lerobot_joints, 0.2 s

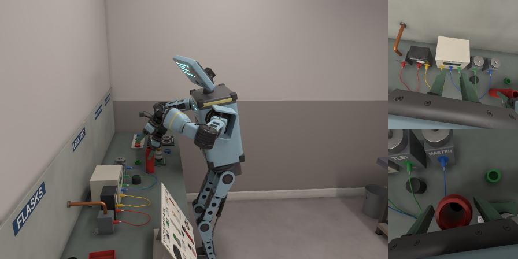R joints 87 23 -99 114 47 -84 92, 423 -43 929, 42 2 -91, 8 -100 1, 88. L joints 113 71 -86 126 73 -73 48, 472 300 1174, 63 -10 -77, -17 -98 -1, 31. Torso joints 503. Base. Camera 415 1882 1776, -15 -93 -32, -99 15 2
{"right_j1.pos": 87.2, "right_j2.pos": 22.7, "right_j3.pos": -98.5, "right_j4.pos": 114.1, "right_j5.pos": 47.4, "right_j6.pos": -83.6, "right_j7.pos": 91.7, "right_grip.pos": 80, "left_j1.pos": 112.7, "left_j2.pos": 71.1, "left_j3.pos": -86.0, "left_j4.pos": 126.3, "left_j5.pos": 72.9, "left_j6.pos": -72.7, "left_j7.pos": 48.3, "left_grip.pos": 29, "t1.pos": 503.3, "forward.pos": 0.0, "left.pos": 0.0, "turn_left.pos": 0.0}

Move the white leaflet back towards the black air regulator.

{"right_j1.pos": 87.7, "right_j2.pos": 22.8, "right_j3.pos": -98.0, "right_j4.pos": 114.5, "right_j5.pos": 48.1, "right_j6.pos": -84.1, "right_j7.pos": 91.5, "right_grip.pos": 80, "left_j1.pos": 112.7, "left_j2.pos": 71.1, "left_j3.pos": -86.0, "left_j4.pos": 126.3, "left_j5.pos": 72.9, "left_j6.pos": -72.7, "left_j7.pos": 48.3, "left_grip.pos": 29, "t1.pos": 503.3, "forward.pos": 0.1, "left.pos": 0.0, "turn_left.pos": 0.0}
